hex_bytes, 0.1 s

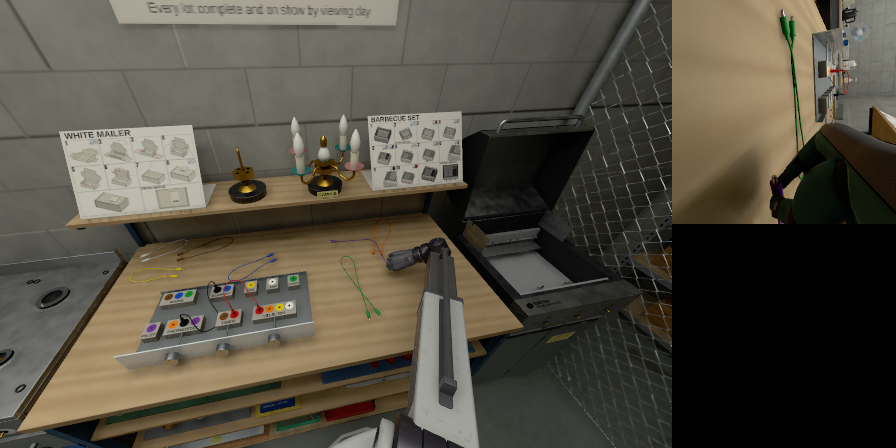R 242 793 725, -26 74 62, -91 4 -42, 0, tips 13 40 122, 16 61 122, 7 33 70, -7 29 64, -17 31 57. Base. Camera 826, 0 61 79, 100 0 0

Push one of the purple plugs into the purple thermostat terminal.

866800810800800800FF0800800800800800800800800800800800800800800800800800800
